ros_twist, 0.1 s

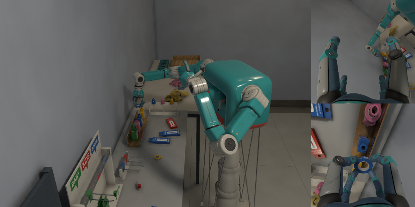R 494 -502 1011, 6 -2 -100, 63 -78 5, 38, tips 0 -25 123, 26 0 122, 0 26 123, -25 0 122. L 347 69 1419, 3 -100 -7, -97 -1 -23, 126, tips 0 73 123, 73 0 123, 0 -73 123, -73 0 123. Base. Camera 815 1456 1956, -20 -88 -43, -97 25 -5

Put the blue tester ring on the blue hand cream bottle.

right_twist: {linear: {x: 0.000, y: 0.001, z: -0.033}, angular: {x: 0.01, y: 0.10, z: 0.02}}
right_gripper: {position: 0.022}
right_thumb: {thumb_x: 0.000, thumb_y: 0.000, thumb_z: 0.000}
right_index: {index_x: 0.000, index_y: 0.000, index_z: 0.000}
right_middle: {middle_x: 0.000, middle_y: 0.000, middle_z: 0.000}
right_ring: {ring_x: 0.000, ring_y: 0.000, ring_z: 0.000}
left_twist: {linear: {x: 0.000, y: 0.000, z: 0.000}, angular: {x: 0.00, y: 0.00, z: 0.00}}
left_gripper: {position: 0.126}
left_thumb: {thumb_x: 0.000, thumb_y: 0.000, thumb_z: 0.000}
left_index: {index_x: 0.000, index_y: 0.000, index_z: 0.000}
left_middle: {middle_x: 0.000, middle_y: 0.000, middle_z: 0.000}
left_ring: {ring_x: 0.000, ring_y: 0.000, ring_z: 0.000}
cmd_vel: {linear: {x: 0.000, y: 0.000}, angular: {z: 0.00}}
